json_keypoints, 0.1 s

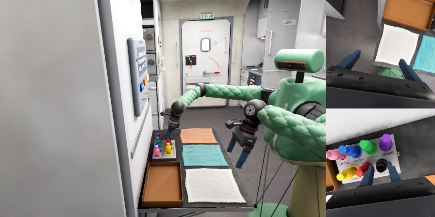R 801 -107 96, 34 -1 -94, -1 -100 0, 38. L 525 399 235, 34 0 -94, 0 -100 0, 110. Base. Camera 776 1135 694, 4 -95 -31, -100 -2 -5
{"right": {"points": [760.4, -106.1, 209.0, 801.9, -78.0, 96.2, 801.1, -135.7, 96.3]}, "left": {"points": [484.3, 398.9, 347.6, 525.1, 334.1, 234.6, 524.7, 464.1, 234.7]}, "base": [0.0, 0.0, 0.000]}

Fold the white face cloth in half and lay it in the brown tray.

{"right": {"points": [759.6, -106.3, 214.5, 801.1, -78.2, 101.7, 800.2, -135.9, 101.8]}}
